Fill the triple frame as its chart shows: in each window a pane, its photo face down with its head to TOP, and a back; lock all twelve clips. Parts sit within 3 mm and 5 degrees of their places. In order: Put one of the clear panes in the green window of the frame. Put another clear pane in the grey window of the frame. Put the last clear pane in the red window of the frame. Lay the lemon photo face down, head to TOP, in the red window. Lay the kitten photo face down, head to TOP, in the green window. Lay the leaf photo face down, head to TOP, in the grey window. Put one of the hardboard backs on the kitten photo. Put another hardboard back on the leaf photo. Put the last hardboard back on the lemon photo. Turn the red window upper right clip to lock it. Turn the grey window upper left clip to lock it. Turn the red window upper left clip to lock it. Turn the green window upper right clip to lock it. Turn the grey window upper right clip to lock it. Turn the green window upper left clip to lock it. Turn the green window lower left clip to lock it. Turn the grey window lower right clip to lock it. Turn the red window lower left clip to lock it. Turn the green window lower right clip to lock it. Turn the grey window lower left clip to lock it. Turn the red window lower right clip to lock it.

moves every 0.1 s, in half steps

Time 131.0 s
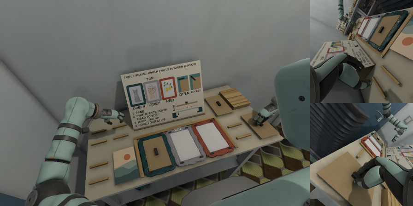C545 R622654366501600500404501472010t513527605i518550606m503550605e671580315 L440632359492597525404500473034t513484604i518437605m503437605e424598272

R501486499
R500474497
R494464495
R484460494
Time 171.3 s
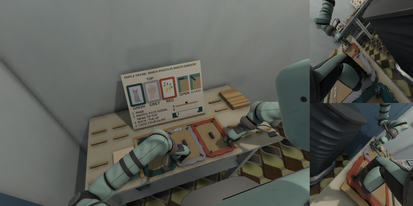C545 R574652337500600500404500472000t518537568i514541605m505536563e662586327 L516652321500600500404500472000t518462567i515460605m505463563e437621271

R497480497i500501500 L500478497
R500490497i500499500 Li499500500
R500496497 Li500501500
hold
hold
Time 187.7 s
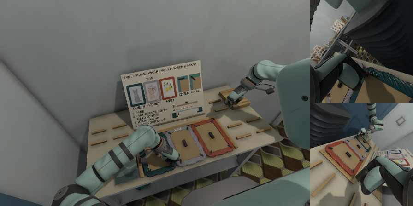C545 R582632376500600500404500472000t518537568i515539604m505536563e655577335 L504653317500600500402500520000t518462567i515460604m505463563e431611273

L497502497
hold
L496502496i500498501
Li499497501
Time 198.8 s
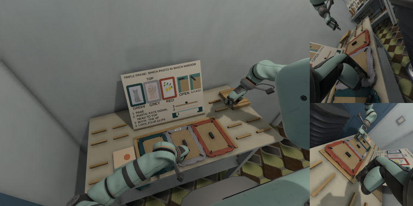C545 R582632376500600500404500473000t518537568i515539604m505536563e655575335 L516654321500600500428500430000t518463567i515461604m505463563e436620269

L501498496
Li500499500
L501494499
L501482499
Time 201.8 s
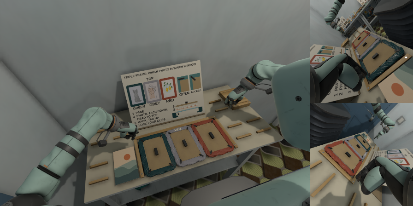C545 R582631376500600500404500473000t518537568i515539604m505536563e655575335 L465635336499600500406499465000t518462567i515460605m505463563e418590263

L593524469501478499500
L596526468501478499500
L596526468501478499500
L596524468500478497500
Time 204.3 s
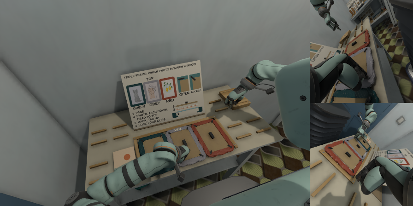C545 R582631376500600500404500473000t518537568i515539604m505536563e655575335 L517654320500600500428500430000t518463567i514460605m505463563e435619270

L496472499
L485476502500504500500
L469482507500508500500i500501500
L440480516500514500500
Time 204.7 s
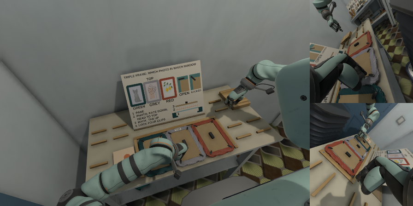C545 R582631376500600500404500473000t518537568i515539604m505536563e655575335 L513649321500600500426500432000t518462567i515459605m505463563e432614271

L416474524500518500500e449434473
L405470527500522500500e453430468
L401468529500524500500e460430472
L398466532500522500500e469438477
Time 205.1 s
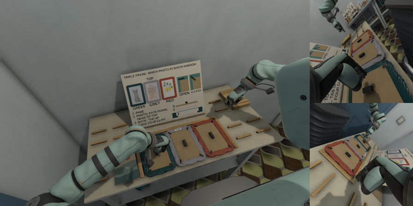C545 R582631376500600500404500473000t518537568i515539604m505536563e655575335 L493643328500600500416500445000t518462567i515460605m505463563e421598265

L400466530500522500500e479452484
L401466529500524500500
L401468529500524500500
L404470526500522500500
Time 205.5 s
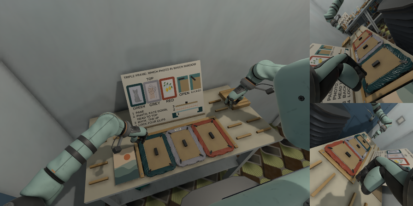C545 R582631376500600500404500473000t518537568i515539604m505536563e655575335 L471636335500600500408500460000t518462567i515460605m505463563e418589262

L411470524500520500500
L434478519499516501500
L460486512500510503500
L482492505
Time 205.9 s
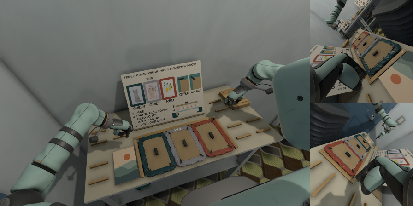C545 R582631376500600500404500473000t518537568i515539604m505536563e655575335 L455632339501600500404501472000t518462567i515460605m505463563e418587264

hold
L501498496500502500500
hold
L501498499
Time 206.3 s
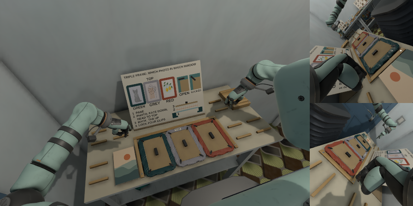C545 R582631376500600500404500473000t518537568i515539604m505536563e655575335 L455632339500600500404501473000t518462567i515460605m505463563e418587264

hold
hold
hold
L518502492500496500500
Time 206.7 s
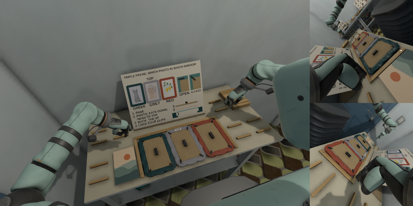C545 R582631376500600500404500473000t518537568i515539604m505536563e655575335 L455632339500600500404500472000t518462567i515460605m505463563e418587264

L536508487500490500500
L560516479500484500500
L582522472500480500500
L593526469500480500500
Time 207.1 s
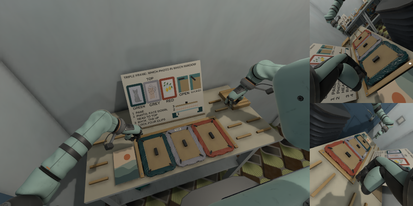C545 R582631376500600500404500473000t518537568i515539604m505536563e655575335 L470636335500600500408499460000t518462567i515460605m505463563e418588262

L596528468500478500500
L596526468501478499500
L596526468501478499500
L595528467500478500500
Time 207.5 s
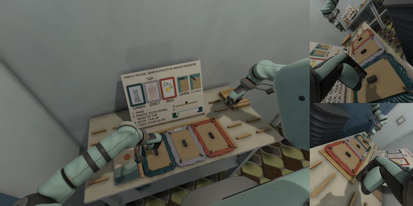C545 R582631376500600500404500473000t518537568i515539604m505536563e655575335 L491643328499600500416499445000t518462567i515460605m505463563e420595264

L595526467500478500500e532564527
L593526469501478499500e542576528
L588524472501478499500e548576527
L568518478501484499500e543560521
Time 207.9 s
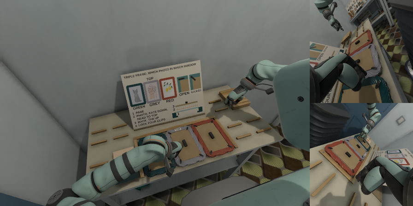C545 R582631376500600500404500473000t518537568i515539604m505536563e655576335 L511649322500600500426500433000t518462567i515460605m505463563e428610270

L546510485501490499500
L522504490500494500500
hold
hold
hold
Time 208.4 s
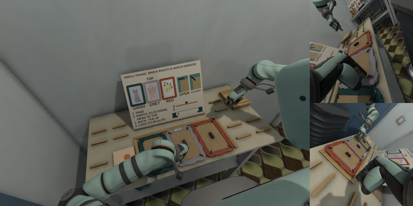C545 R582631376500600500404500473000t518537568i515539604m505536563e655575335 L515651321500600500429500430000t518462567i515460605m505463563e433615272

hold
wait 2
L498504496
L497510494
L498512496
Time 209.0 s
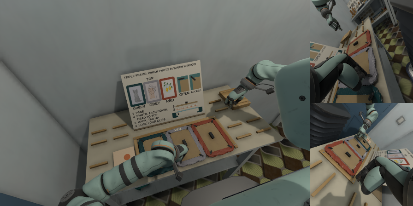C545 R582631376500600500404500473000t518537568i515539604m505536563e655575335 L515652320500600500429500430000t518462567i515460605m505463563e433616271

L500512497
L500508497
hold
hold
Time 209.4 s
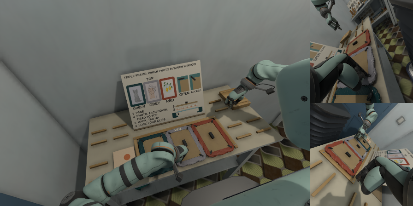C545 R582631376500600500404500473000t518537568i515539604m505536563e655575335 L515653320500600500429500430000t518462567i515461604m505463563e433617270

L500504497
L501504496i500498501
L501504496
L501504496
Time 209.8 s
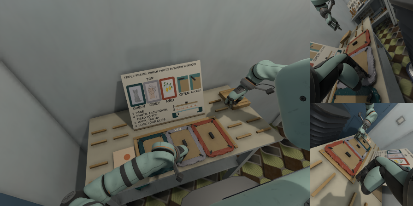C545 R582631376500600500404500473000t518537568i515539604m505536563e655576335 L516653320500600500429500430000t518462567i515461604m505463563e433617271

L501504496
L501504496i499497501
L500502497
L500490497
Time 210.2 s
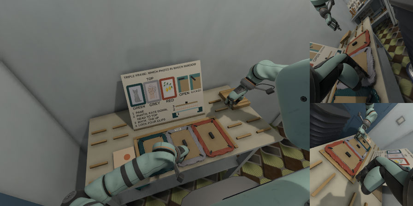C545 R582631376500600500404500473000t518537568i515539604m505536563e655576335 L516653320500600500429500430000t518462567i515461604m505463563e434617271

L499478499
L499480499i500499500
Li500501500
hold
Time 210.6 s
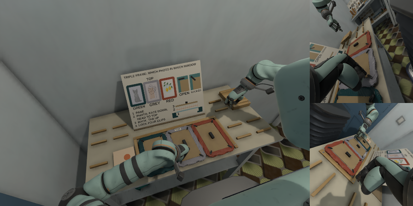C545 R582631376500600500404500473000t518537568i515539604m505536563e655575335 L516650320500600500429500430000t518462567i514459605m505463563e433616272

Li500501500
hold
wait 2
L496480499500502500500
L486466501500504500500
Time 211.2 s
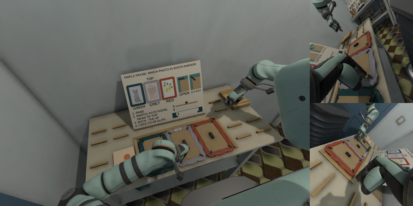C545 R582631376500600500404500473000t518537568i515539604m505536563e655575335 L516649320500600500428500430000t518462567i514459605m505463563e433614273

L465466509500508500500
L444472517500514500500
L426476522500518500500
L412476526500520500500
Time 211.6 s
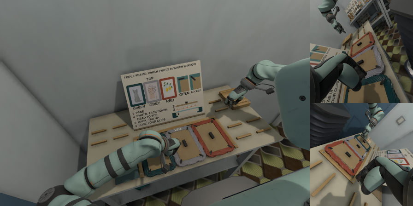C545 R582631376500600500404500473000t518537568i515539604m505536563e655575335 L504643324500600500422500438000t518462567i514459605m505463563e425603270

L408476527500520500500e467444465
L408476527500520500500e476456470
L408478527500522500500
L408478527500522500500
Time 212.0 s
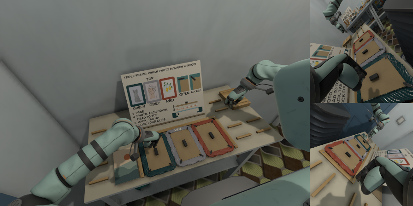C545 R582631376500600500404500473000t518537568i515539604m505536563e655576335 L484638330500600500413500451000t518462567i514459605m505463563e418591263

L409476528500522500500
L411478527500522500500
L415480525500520500500
L423480522500518503500
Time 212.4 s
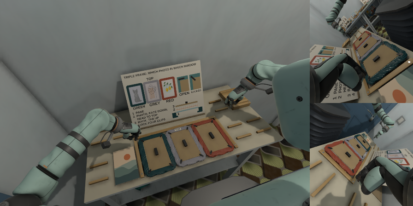C545 R582631376500600500404500473000t518537568i515539604m505536563e655575335 L463634337501600500406501466000t518462567i514459605m505463563e417587262

L446484515500514503500
L468490509499508501500
L485494502
hold
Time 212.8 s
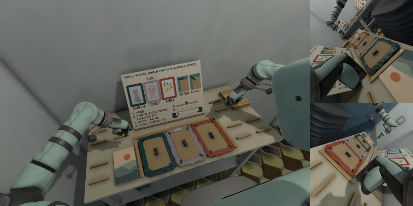C545 R582631376500600500404500473000t518537568i515539604m505536563e655575335 L455631339500600500404500472000t518462567i514459605m505463563e418586265

L501498499501500501500
hold
hold
hold
hold
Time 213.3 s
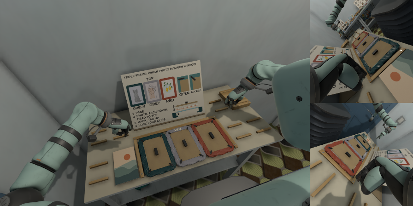C545 R582631376500600500404500473000t518537568i515539604m505536563e655575335 L455632340500600500404500472000t518462567i514459605m505463563e418586265

R484506494500504500500
R463516488500512500500
R438528482500520500500 L500498497
R418536477500528500500
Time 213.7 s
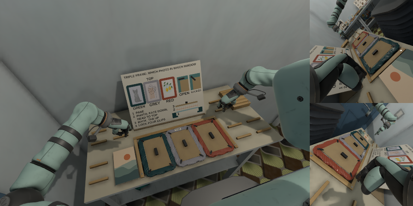C545 R572637373500600500401500484000t518537568i515539604m505536563e653578337 L455632339500600500404500472000t518462567i514459605m505463563e418586264

R407540475500532500500
R404540475501532501500
R405540473501530501500
R411538473501530501500
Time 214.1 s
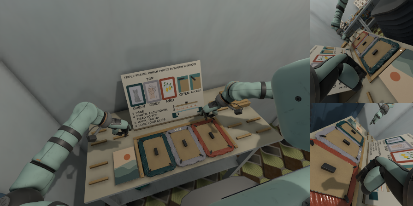C545 R551647368501600499400501508000t518537568i515539604m505536563e642585344 L455632340500600500404500472000t518462567i514459605m505463563e418586264

R430530479501524501500e449524521
R453518487501516501500e462518515
R478508491501508501500e480512507
hold
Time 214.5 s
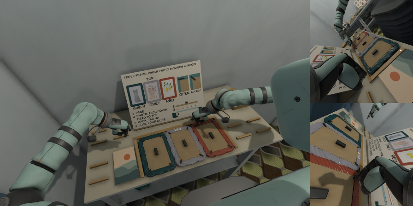C545 R542651366500600499402500518000t518537568i515539604m505536563e634589347 L454632339500600500404500472000t518462567i514459605m505463563e418586264

R501496499
hold
hold
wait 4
R504498498
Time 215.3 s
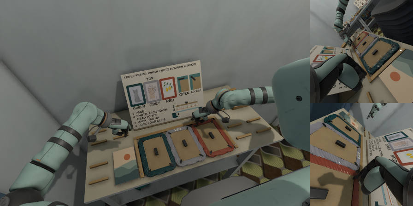C545 R542651366500600500402500518000t518537568i515539604m505536563e634589347 L455632339500600500404500472000t518462567i514459605m505463563e418586264

hold
hold
hold
R503504497
R503512497
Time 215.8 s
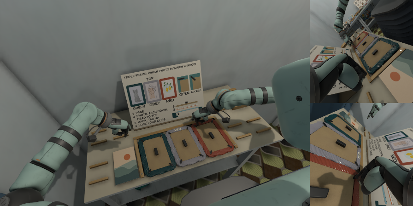C545 R542651366500600500402500518000t518537568i515539604m505536563e634589347 L455632339500600500404500472000t518462567i514459605m505463563e418586264

R503514497
R501512499
R501506499
hold
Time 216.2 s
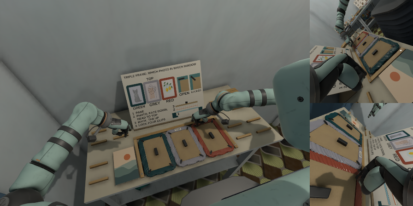C545 R542653366500600500402500518000t518537568i515538604m505536563e634590347 L455632339500600500404500472000t518462567i514459605m505463563e418586264

hold
R503504497
hold
R503504497
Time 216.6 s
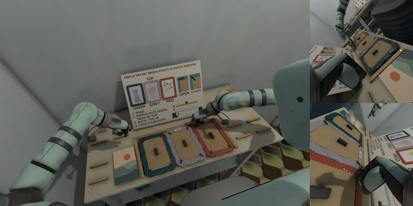C545 R542653366500600500402500518000t518537568i515538604m505536563e634591347 L455632339500600500404500472000t518462567i514459605m505463563e418586264

Ri499503501
R503502497
R503486497
R503472497i499504501
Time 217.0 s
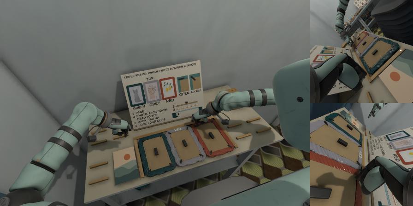C545 R542652365500600500402500518000t518537568i515539604m505536563e634590347 L455632339500600500404500472000t518462567i514459605m505463563e418586264

R501474499
Ri500501500
hold
hold
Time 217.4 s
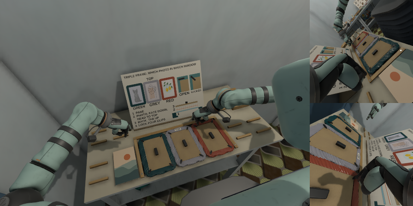C545 R542649365500600500402500518000t518537568i515538604m505536563e635588347 L455632339500600500404500472000t518462567i514459605m505463563e418586264

Ri500501501
hold
hold
R506480500
R514464502500496500500
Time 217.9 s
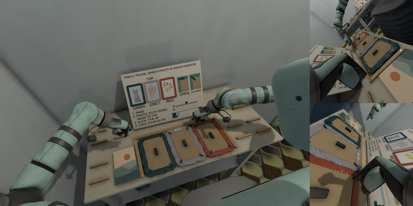C545 R542648366500600500402500518000t518537568i515540604m505536563e635587347 L455632340500600500404500472000t518462567i514459605m505463563e418586264

R534462507500488500500
R556466510500482500500
R574468516500476500500
R587470523500472500500
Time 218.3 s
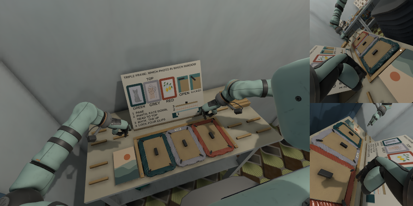C545 R554641368500600500400500505000t518537568i515540604m505536563e644581344 L455632339500600500404500472000t518462567i514459605m505463563e418586264

R593470522500470500500
R592470521500470500500
R587470523499472499500
R579474520499474499500
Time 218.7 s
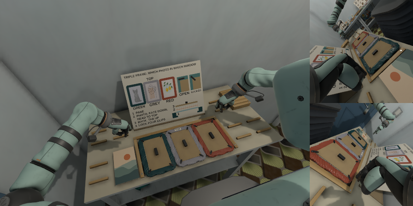C545 R573634374500600500401500483000t518537568i515540604m505536563e653576337 L455632339500600500404500472000t518462567i514459605m505463563e418586264

R557480514500480500500
R536486508500488500500
R517492502499494499500
hold
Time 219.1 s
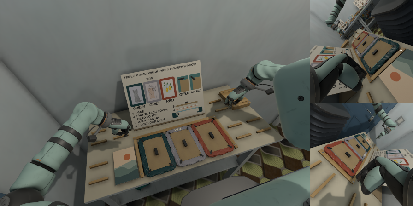C545 R582631376499600500404499473000t518537568i515540604m505536563e655575335 L455632340500600500404500472000t518462567i514459605m505463563e418586264

R501498499
hold
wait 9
R499496499
hold
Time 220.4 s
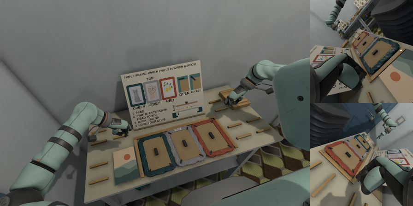C545 R582631376500600500404500473000t518537568i515540604m505536563e655575335 L455632339500600500404500472000t518462567i514459605m505463563e418586264

R500498497
hold
hold
hold
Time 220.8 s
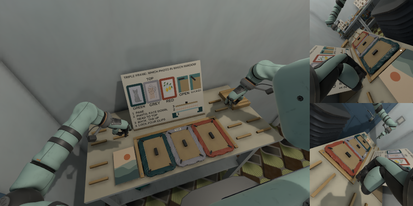C545 R582632376500600500404500473000t518537568i515540604m505536563e655575335 L455632339500600500404500472000t518462567i514459605m505463563e418586264

hold
hold
hold
hold
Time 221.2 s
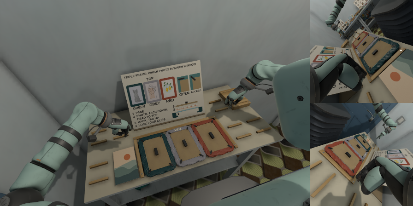C545 R582632376500600500404500473000t518537568i515540604m505536563e655575335 L455632339500600500404500472000t518462567i514459605m505463563e418586264

done
